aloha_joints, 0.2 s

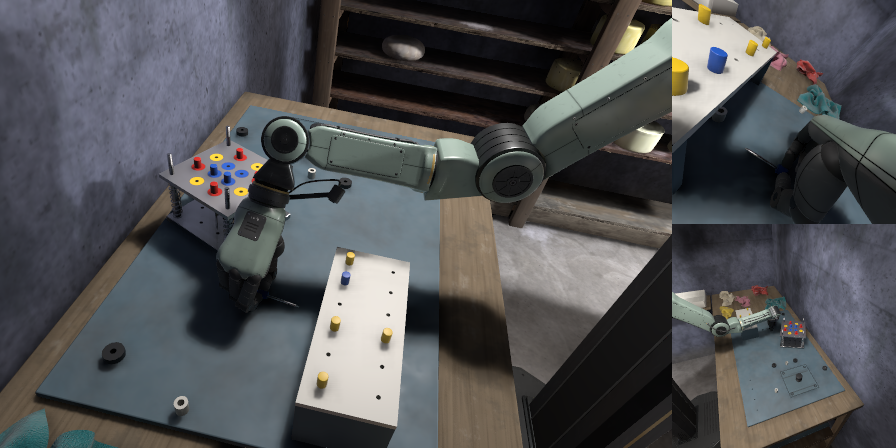R joints -7 35 59 35 -83 -72, 689 201 897, -1 0 -100, 20 98 0, 0, tips 22 40 128, 25 67 130, 8 52 85, -13 48 76. Torso joints 732. Base. Camera 547 664 1493, 5 -75 -66, -98 -17 12
[-0.126, 0.616, 1.033, 0.609, -1.442, -1.252, 0.00, 0.022, 0.040, 0.128, 0.025, 0.067, 0.130, 0.008, 0.052, 0.085, -0.013, 0.048, 0.076, 0.732, 0.000, 0.000, 0.000]

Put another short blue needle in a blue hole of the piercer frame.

[-0.126, 0.618, 1.058, 0.607, -1.465, -1.237, 0.00, 0.023, 0.045, 0.128, 0.025, 0.064, 0.129, 0.008, 0.052, 0.081, -0.013, 0.048, 0.073, 0.732, 0.000, 0.000, 0.000]
